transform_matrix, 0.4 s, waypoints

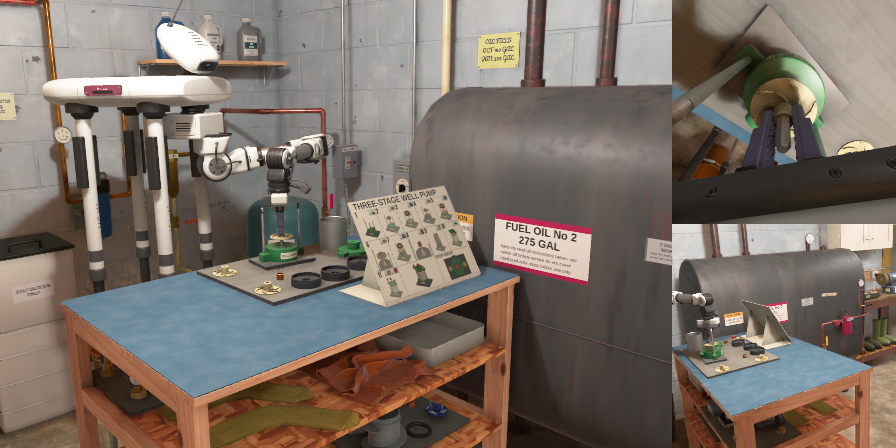R 532 -183 116, -1 1 -100, 29 -96 -1, 18. Base. Camera 1122 -1962 542, -22 95 -21, 97 22 -1
matrix: 0.958 0.286 -0.006 0.532 0.286 -0.958 0.013 -0.183 -0.002 -0.014 -1.000 0.116; gripper: 0.018
base: 0.000 0.000 0.000

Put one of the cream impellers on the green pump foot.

matrix: 0.958 0.286 -0.004 0.533 0.286 -0.958 0.000 -0.184 -0.003 -0.001 -1.000 0.090; gripper: 0.014
base: 0.000 0.000 -0.001
